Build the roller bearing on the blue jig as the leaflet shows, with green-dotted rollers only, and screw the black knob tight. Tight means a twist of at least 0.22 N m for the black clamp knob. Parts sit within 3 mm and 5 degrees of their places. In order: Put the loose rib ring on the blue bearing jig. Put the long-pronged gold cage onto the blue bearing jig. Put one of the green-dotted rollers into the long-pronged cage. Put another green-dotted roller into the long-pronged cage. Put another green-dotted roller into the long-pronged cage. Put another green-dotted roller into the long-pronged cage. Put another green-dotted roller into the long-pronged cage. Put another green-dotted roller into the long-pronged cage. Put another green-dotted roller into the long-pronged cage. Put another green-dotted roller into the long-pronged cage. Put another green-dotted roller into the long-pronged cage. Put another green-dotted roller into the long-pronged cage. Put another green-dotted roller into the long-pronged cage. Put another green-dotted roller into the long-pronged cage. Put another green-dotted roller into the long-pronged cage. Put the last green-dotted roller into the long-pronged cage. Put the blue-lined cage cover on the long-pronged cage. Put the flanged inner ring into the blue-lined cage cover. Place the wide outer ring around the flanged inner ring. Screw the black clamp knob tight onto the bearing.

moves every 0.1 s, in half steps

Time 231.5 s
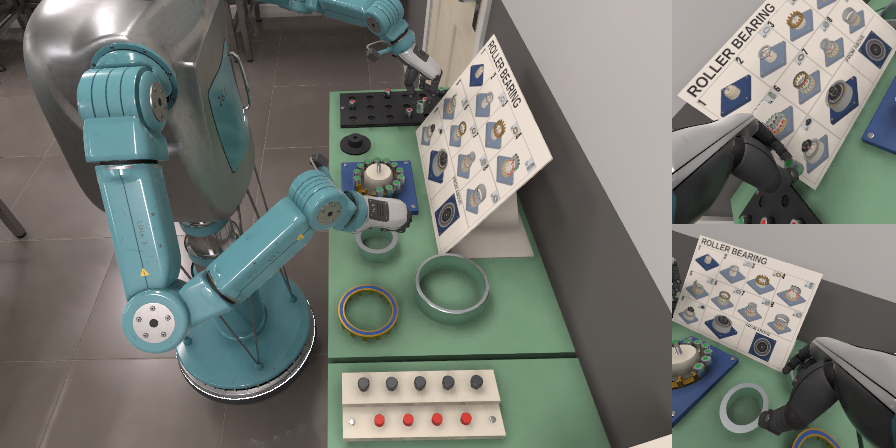C548 R514660398500591542600500500042t515507624i515586625m507544574e430644344 L544664499500600500405500532004t514467624i515441625m507455563e472622561

L438500408500492500500
L439500410500492500500
L439500410500492500500e522524449
L439500410501492501500
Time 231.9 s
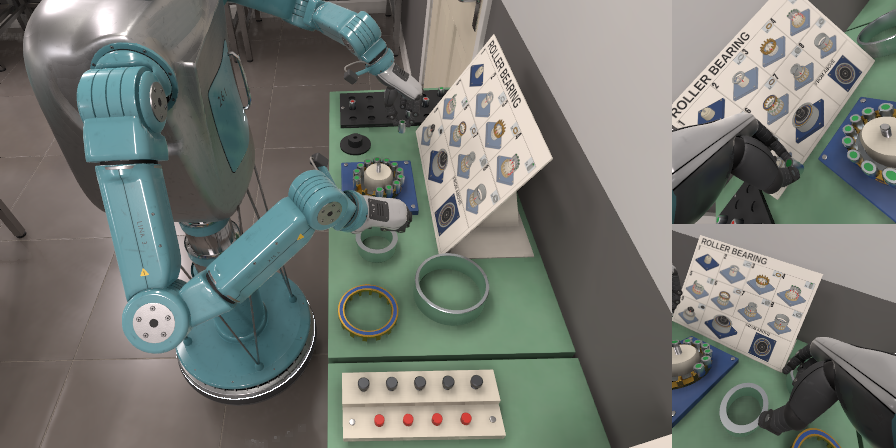C548 R514660398500591542600500500042t515507624i515586625m507544574e430644344 L531664480501600500403501526004t516467624i516441625m507455563e475628552

L439500410501492501500
L438500411499492501500
L436500410500492500500
L438502411500492500500
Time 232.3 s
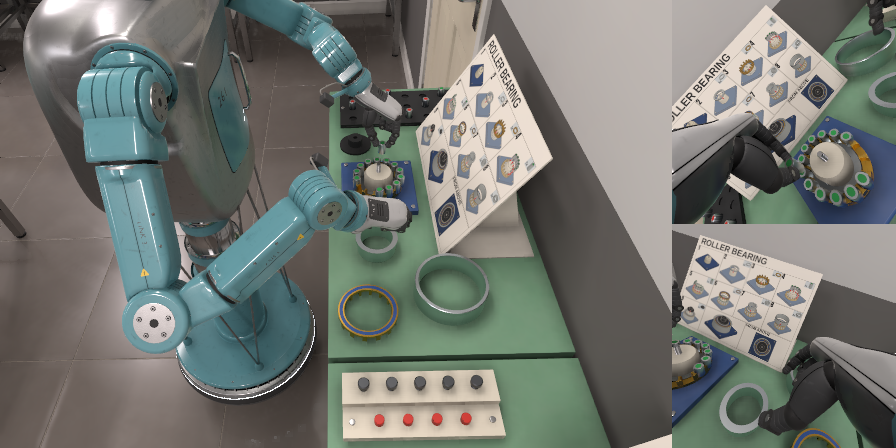C548 R514660398500591542600500500042t515507624i515586625m507544574e431644344 L518664462500600500402500520004t516467624i516441625m507455563e479634536

L443512414500494500500t503479492i504521491e507522417
L451526426501494501500t503477491i505523490e499520429
L467540454t503476490i505524489e491518457
L486544481
